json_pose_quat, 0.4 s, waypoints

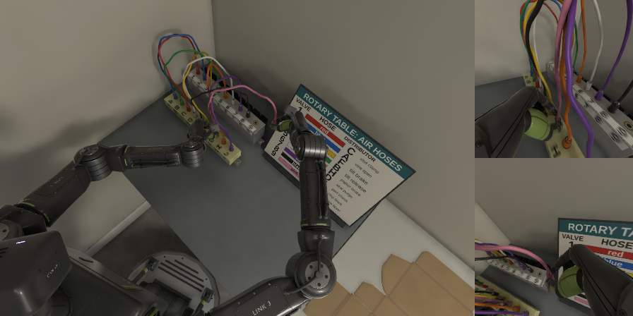R 687 -174 224, 5 70 -71, 96 -22 -15, 2, tips 15 34 124, 16 58 125, 7 45 62, -10 43 56, -22 42 51. L 642 32 84, 56 -30 -78, -48 -88 -1, 4, tips 15 -33 124, 16 -60 126, 6 -44 74, -10 -40 65, -21 -39 59. Base. Camera 189 -277 1034, 38 18 -91, 45 -89 1
{"right": {"position": [0.687, -0.174, 0.224], "rotation": [0.288, -0.741, -0.553, -0.248], "gripper": 0.002, "thumb": [0.015, 0.034, 0.124], "index": [0.016, 0.058, 0.125], "middle": [0.007, 0.045, 0.062], "ring": [-0.010, 0.043, 0.056], "little": [-0.022, 0.042, 0.051]}, "left": {"position": [0.642, 0.032, 0.084], "rotation": [0.080, 0.913, -0.234, 0.325], "gripper": 0.004, "thumb": [0.015, -0.033, 0.124], "index": [0.016, -0.060, 0.126], "middle": [0.006, -0.044, 0.074], "ring": [-0.010, -0.040, 0.065], "little": [-0.021, -0.039, 0.059]}, "base": [0.000, 0.000, 0.000]}

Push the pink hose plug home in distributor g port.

{"right": {"gripper": 0.000, "thumb": [0.018, 0.052, 0.118], "index": [0.019, 0.040, 0.117], "middle": [0.007, 0.045, 0.063], "ring": [-0.010, 0.043, 0.055], "little": [-0.021, 0.042, 0.051]}, "left": {"position": [0.645, 0.032, 0.084], "gripper": 0.000, "thumb": [0.015, -0.039, 0.124], "index": [0.017, -0.051, 0.126], "ring": [-0.010, -0.040, 0.066]}}
